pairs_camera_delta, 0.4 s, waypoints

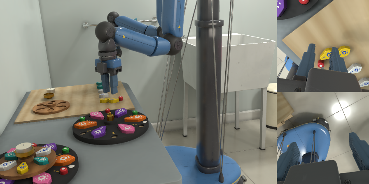R -132 -224 1848, 6 95 30, 14 -30 94, 94. L -108 -8 1174, 6 96 29, -81 -12 57, 29. Base. Camera 1207, -6 -95 -30

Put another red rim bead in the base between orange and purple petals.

R: position x=+0 y=+0 z=+0 | L: position x=+31 y=+1 z=+58 rotation rx=+0.4 ry=-3.0 rz=-1.3 | base forward=+0 left=+0 turn_left=+0.0
